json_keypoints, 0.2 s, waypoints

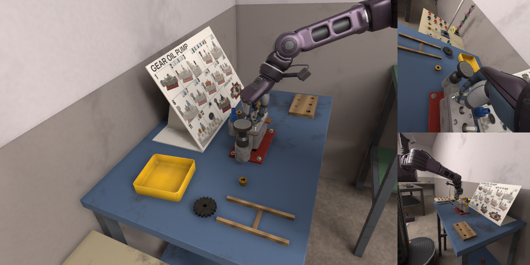R 447 -299 120, 0 0 -100, 64 76 0, 2, tips 13 30 104, 13 51 105, 5 38 53, -8 36 47, -18 35 43. Base. Camera 281 299 518, 41 -71 -57, -89 -44 -10
{"arm": {"points": [446.7, -299.1, 240.3, 439.6, -307.2, 120.3, 453.5, -290.7, 120.3], "thumb": [12.8, 29.9, 104.4], "index": [13.0, 50.9, 105.0], "middle": [5.4, 37.5, 53.0], "ring": [-8.3, 35.8, 47.1], "little": [-18.3, 35.3, 42.7]}, "base": [0.0, 0.0, 0.000]}

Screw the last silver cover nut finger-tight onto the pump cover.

{"arm": {"points": [445.9, -303.1, 235.0, 439.4, -308.1, 114.9, 452.3, -292.8, 115.2], "thumb": [13.6, 39.1, 101.4], "index": [14.9, 41.9, 101.9], "ring": [-8.5, 35.2, 47.6], "little": [-17.9, 34.8, 43.0]}, "base": [0.0, 0.1, 0.000]}
